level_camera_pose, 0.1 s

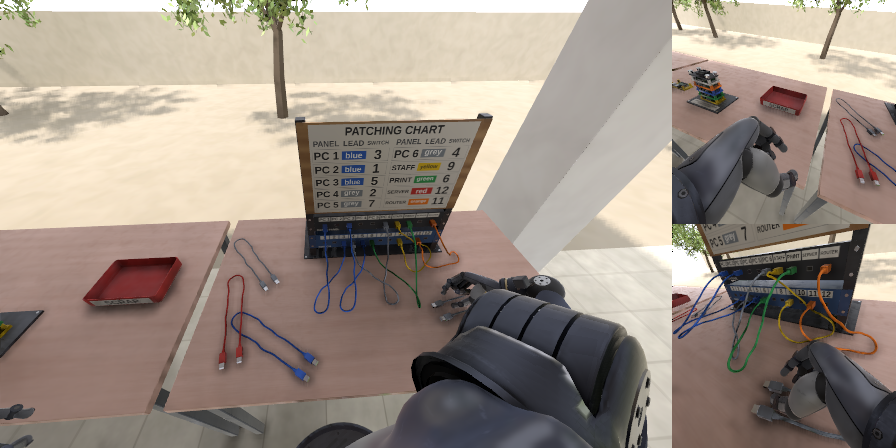R 350 627 359, -66 72 -22, -31 0 95, 17, tips 15 25 124, 15 69 125, 6 43 74, -10 41 66, -22 39 60. L -501 478 47, 47 77 44, 68 0 -73, 17, tips 15 -24 124, 15 -70 125, 7 -43 74, -10 -40 66, -21 -39 60. Base. Head -35 42. Camera 1472, 0 67 74, 100 0 0
R587657340434572478469500595017t500500500i500500500m500500500r500500500l500500500 L375619262547577544568500427017t500500500i500500500m500500500r500500500l500500500 B500500500 E500500

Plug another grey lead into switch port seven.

R584661341434572478469500595017m500500499l501500499 Ll500500499 E501500
